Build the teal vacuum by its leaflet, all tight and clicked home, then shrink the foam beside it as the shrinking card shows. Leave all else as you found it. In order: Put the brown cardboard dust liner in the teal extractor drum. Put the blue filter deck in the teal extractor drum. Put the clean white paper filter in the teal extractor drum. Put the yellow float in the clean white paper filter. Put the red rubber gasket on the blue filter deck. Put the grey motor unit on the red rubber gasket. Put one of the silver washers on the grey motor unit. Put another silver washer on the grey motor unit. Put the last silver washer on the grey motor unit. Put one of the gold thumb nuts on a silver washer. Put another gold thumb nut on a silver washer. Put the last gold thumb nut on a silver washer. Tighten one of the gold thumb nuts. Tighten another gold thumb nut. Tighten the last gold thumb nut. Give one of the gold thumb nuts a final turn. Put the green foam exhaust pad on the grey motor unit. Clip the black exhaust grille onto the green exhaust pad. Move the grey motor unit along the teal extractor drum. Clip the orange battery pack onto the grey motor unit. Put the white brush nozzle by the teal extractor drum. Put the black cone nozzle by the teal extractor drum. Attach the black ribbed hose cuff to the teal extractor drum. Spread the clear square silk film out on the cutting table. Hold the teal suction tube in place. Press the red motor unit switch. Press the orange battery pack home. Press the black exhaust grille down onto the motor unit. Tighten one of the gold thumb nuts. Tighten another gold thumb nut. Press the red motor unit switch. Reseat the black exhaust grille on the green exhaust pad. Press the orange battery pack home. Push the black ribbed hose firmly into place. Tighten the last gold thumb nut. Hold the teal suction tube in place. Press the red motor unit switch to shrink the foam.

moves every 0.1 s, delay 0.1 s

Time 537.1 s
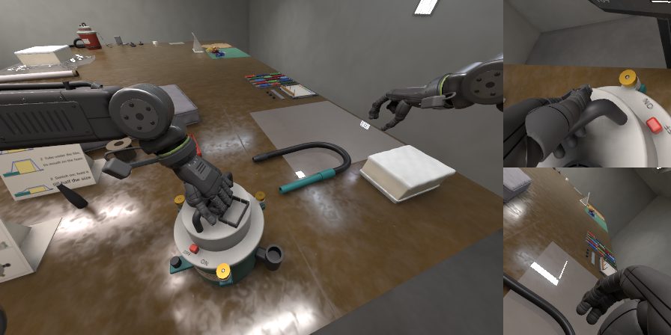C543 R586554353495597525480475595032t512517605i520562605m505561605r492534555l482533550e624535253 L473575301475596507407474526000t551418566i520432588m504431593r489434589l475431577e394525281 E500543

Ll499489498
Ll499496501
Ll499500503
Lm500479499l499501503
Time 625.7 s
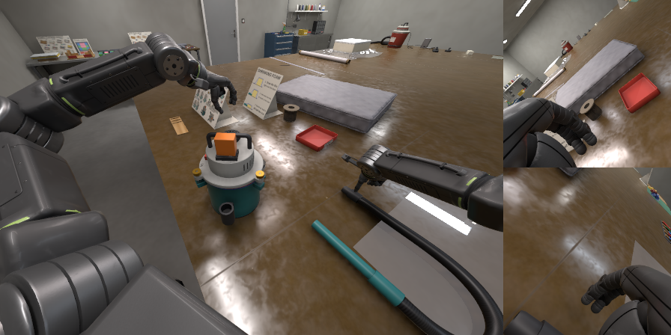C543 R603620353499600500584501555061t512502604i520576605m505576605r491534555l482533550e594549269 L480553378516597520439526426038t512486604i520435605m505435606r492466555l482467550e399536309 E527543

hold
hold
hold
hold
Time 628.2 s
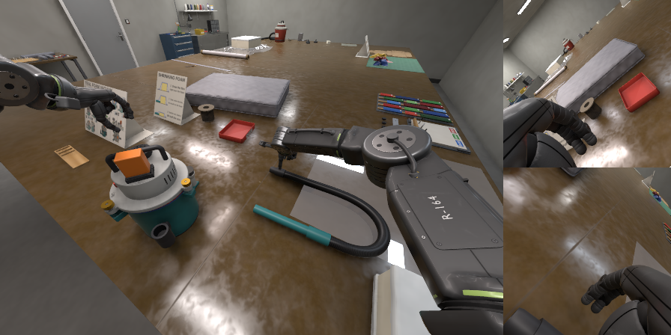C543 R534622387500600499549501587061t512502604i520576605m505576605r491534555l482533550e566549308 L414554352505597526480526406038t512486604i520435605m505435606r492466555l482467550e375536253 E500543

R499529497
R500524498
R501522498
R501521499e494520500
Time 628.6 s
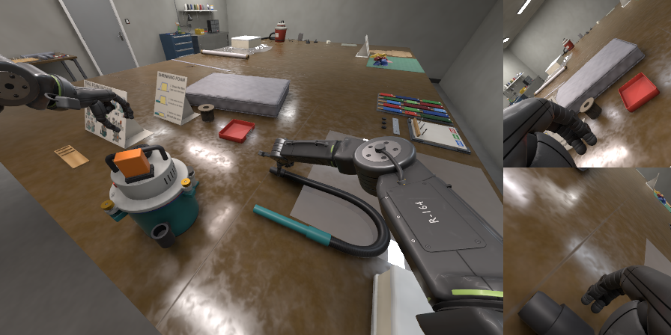C543 R533632386500600500546500589061t512502604i520576605m505576605r491534555l482533550e565556309 L414554352505597525480526406038t512486604i520435605m505435606r492466555l482467550e375536253 E500543

R501519499e494519500
R501513499e495514500
Re497508500
hold
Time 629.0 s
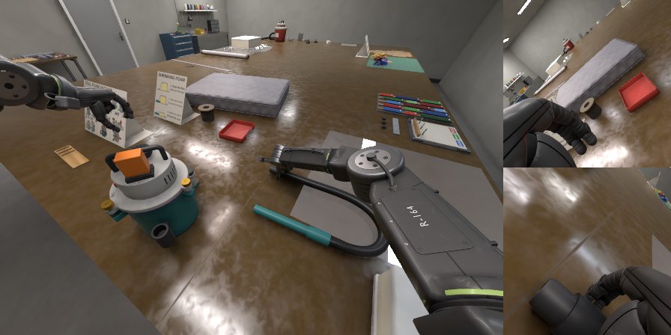C543 R534638386500600500546500589061t512502604i520576605m505576605r491534555l482533550e563561308 L414554352505597525480526406038t512486604i520435605m505435606r492466555l482467550e375536253 E500543

hold
hold
Rt500507500i500496500m500495500
hold
Ri500496500m500495500
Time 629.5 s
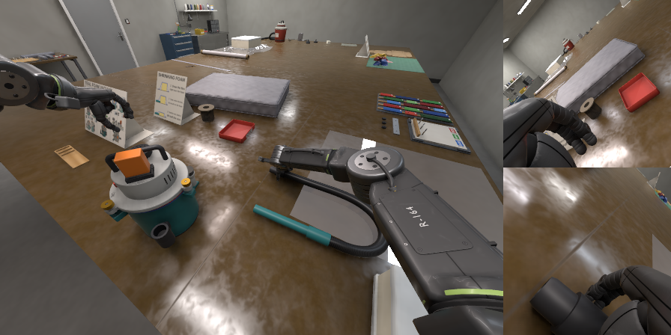C543 R534638386500600500546500589056t512505604i520574605m505574605r491534555l482533550e563561309 L414554352505597525480526406038t512486604i520435605m505435606r492466555l482467550e375536253 E500543

Rt500505500i500496500m500495500
Rt500505500i500495500m500495500
Rt500505500m500495500
Rt500504500i500495500m500495500
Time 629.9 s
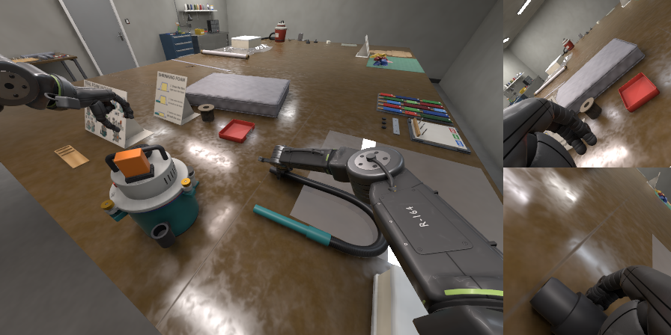C543 R534638386500600500546500589044t512512604i520569605m505568605r491534555l482533550e563561309 L414554352505597525480526406038t512486604i520435605m505435606r492466555l482467550e375536253 E500543

Rt500504500i500495500m500495500
Ri500495500m500495500
Rt500504500i500495500m500495500
Ri500494500m500499500
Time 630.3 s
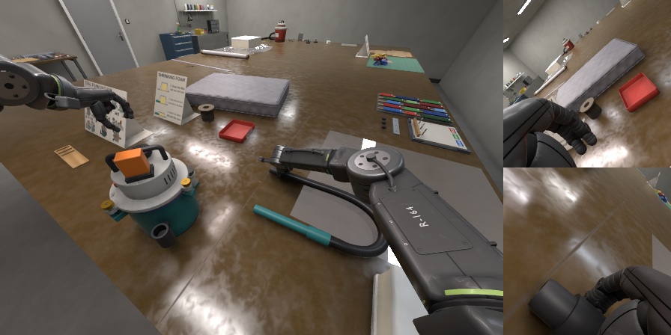C543 R534638386500600500546500589034t512515604i520562606m505562605r491534555l482533550e563561309 L414554352505597525480526406038t512486604i520435605m505435606r492466555l482467550e375536253 E500543

Rt500499500i500494500m500501500
Rt501507499i500496499m500496499
Rt502523494i499490497m500488496r500500498l500500498
Rt504538486i498484495m499482493
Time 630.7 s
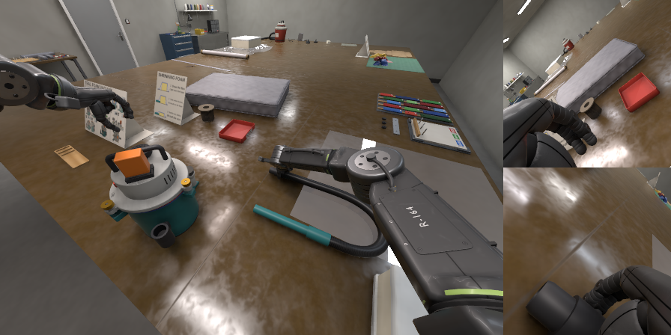C543 R534638386500600500546500589033t512515604i520560606m505561605r491534555l482533550e563561309 L414554352505597525480526406038t512486604i520435605m505435606r492466555l482467550e375536253 E500543

Rt505539483i498481494m499481492r500500497l501500498
Rt505538483i497479493m499480492l501501498
Rt504536483i497480493m500480492r500500498
Ri498479493r500500498l500500498
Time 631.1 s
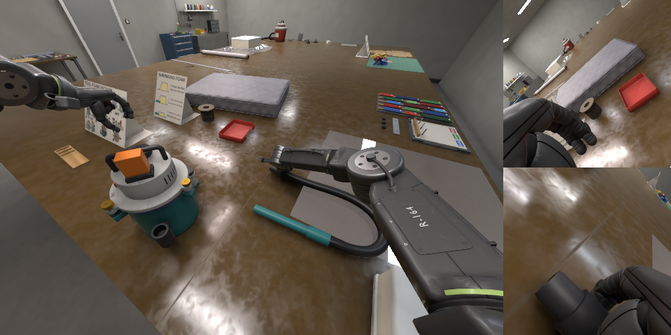C543 R534638386500600500546500589024t514522603i519558605m504558605r491534553l482534547e563561309 L414554352505597525480526406038t512486604i520435605m505435606r492466555l482467550e375536253 E500543

Rt503536482m500480491r500500498l500500498
R501498498t503537482i498478493m499480491r500500498
R501489498
R501479498t503538482i496479493m498481491r500500498l500500498
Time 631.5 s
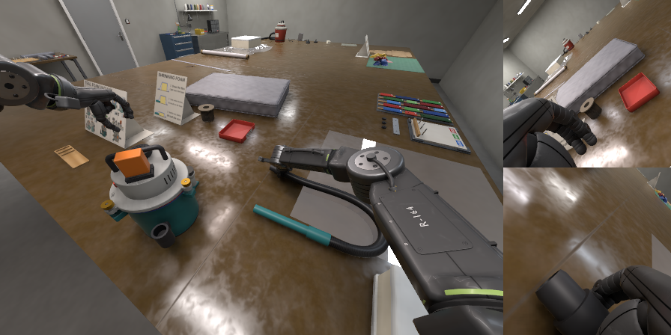C543 R534638386500600500546500589021t515522604i521556605m506555605r491535551l482534545e563561308 L414554352505597525480526406038t512486604i520435605m505435606r492466555l482467550e375536253 E500543

R499471497502497499500
R497468495505493497500
R494468493509486493500t503539481i497478492m497480491r500501498l500501499
R492469490513480491500
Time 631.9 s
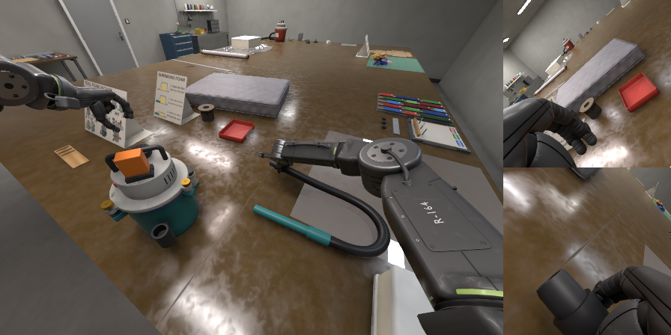C543 R533629385502600504542496591021t516522604i520556605m507555605r491535551l482534544e567556308 L414554352505597525480526406038t512486604i520435605m505435606r492466555l482467550e375536253 E500543

R491470488516476490500e518474495
R490471486517475490500e522481493
R490472485517475489500r500500498e524490492
R489473485517475489500e522492492
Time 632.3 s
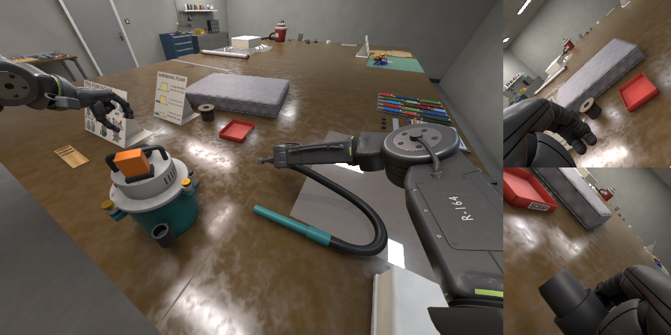C543 R529617382511596527510472595020t517522604i518556605m505553605r491536549l481535543e576547306 L414554352505597525480526406038t512486604i520435605m505435606r492466555l482467550e375536253 E500543

R489473485517475489500e521490491
R489474484517474489500
R487474482517474489500
R485474478517474489500e524501489
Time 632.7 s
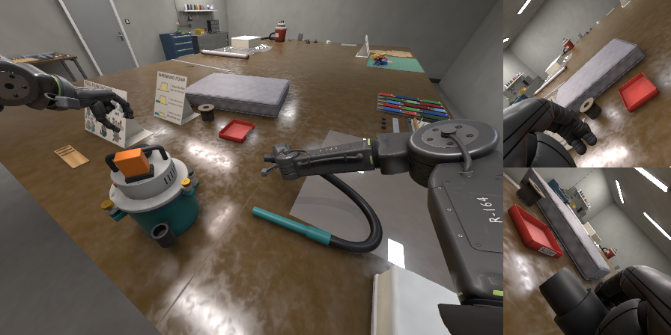C543 R526609378512588547481456588019t517522604i518556605m505553605r491537549l481535543e581544303 L414554352505597525480526406038t512486604i520435605m505435606r492466555l482467550e375536253 E500543

R481472472517475489500e523502489
R477471466517475489500e519499490
R473472461517474489500e515495491
R471473458517474489500e512492492
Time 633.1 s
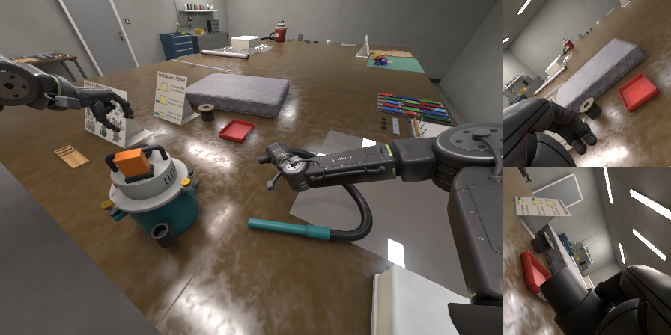C543 R518599369506575566451445567019t517522604i518556605m505553605r491537548l481535543e589543300 L414554352505597525480526406038t512486604i520435605m505435606r492466555l482467550e375536253 E500543

R470476456517474489500e507492494
R470477456518474489500e505491495
R469479456517474489500e507498495
R468481456517474489500e507503496
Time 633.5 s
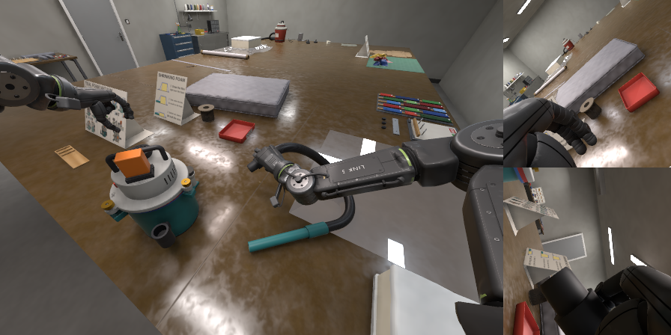C543 R506589353490558581425442532019t518522604i518556605m505553605r491536548l481535543e593540297 L414554352505597525480526406038t512486604i520435605m505435606r492466555l482467550e375536253 E500543

R466483454518474489500e503502499
R464485452518474489500e494497503
R461489450518475489500e487494507
R459492449518475489500e480492510
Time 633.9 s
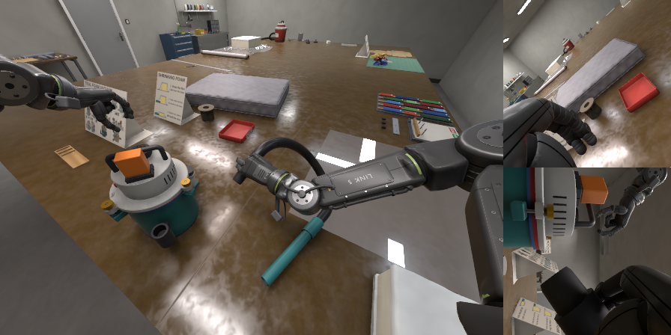C543 R494584340474545585414449500019t518523604i518556605m505553605r491536548l481535543e593540297 L414554352505597525480526406038t512486604i520435605m505435606r492466555l482467550e375536253 E500543

R458494448518475489500e476491511
R457495449518474489500e471489512
R456497451518474489500e466488513
R454498454517476489500e458486513
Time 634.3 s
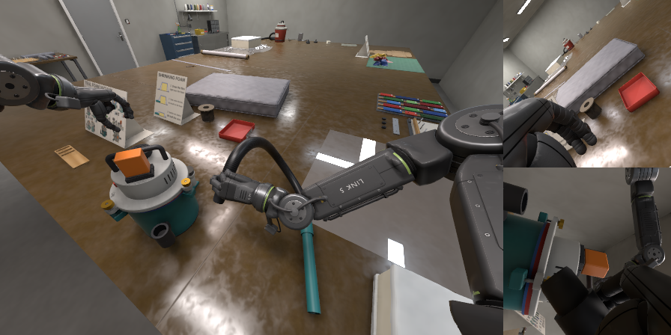C543 R479581322453532583414464465019t518523604i518556605m505553605r491536548l481535543e586537300 L414554352505597525480526406038t512486604i520435605m505435606r492466555l482467550e375536253 E500543

R452500460516485490500e444484514
R450502466515496492500e432491514
R448505472515504494500e429507515
R447507477514508495500e429526512
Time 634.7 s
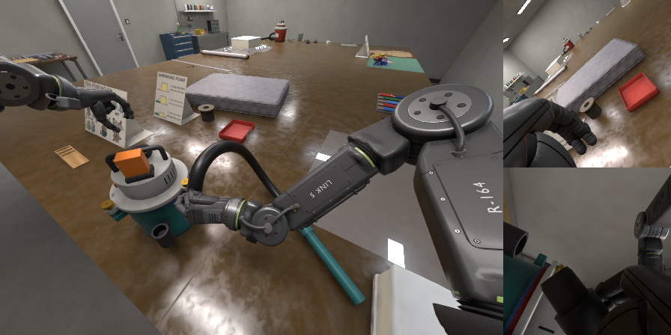C543 R462581309444522580417481447019t518523604i518556605m505553605r491536548l481535543e568532305 L414554352505597525480526406038t512486604i520435605m505435606r492466555l482467550e375536253 E500543

R448509483513510495500e435537509
R452510488512510496500e442544504
R461511496508507497500e461542502
R471512504e479538501
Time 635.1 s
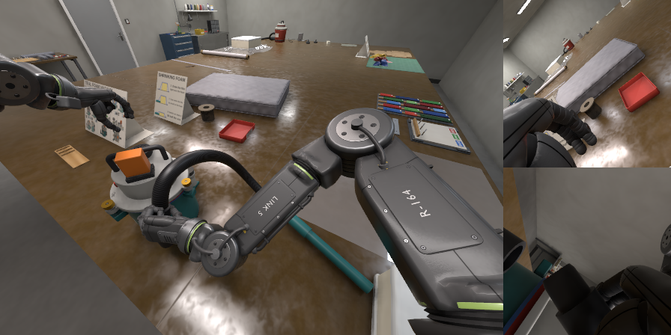C543 R445584304454512588411493454016t519524603i518555605m505551605r491537547l481535543e546542309 L414554352505597525480526406038t512486604i520435605m505435606r492466555l482467550e375536253 E500543

R479513511e491535501
R484513514e498534500
R490509511
R495505506
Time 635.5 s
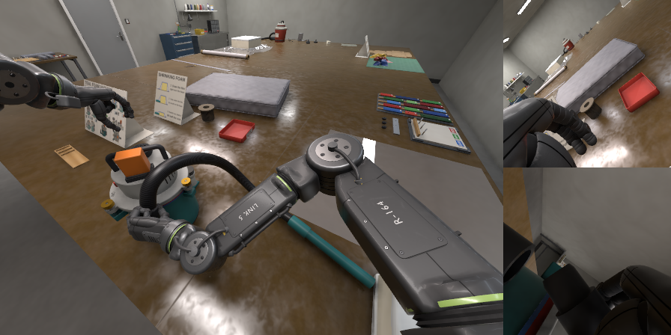C543 R437588308456511589410495456016t519524603i518555605m505551605r491537547l481535543e540554309 L414553352505597525480526406038t512486604i520435605m505435606r492466555l482467550e375536254 E500543

hold
hold
hold
hold
R502501497510500497500e498507499
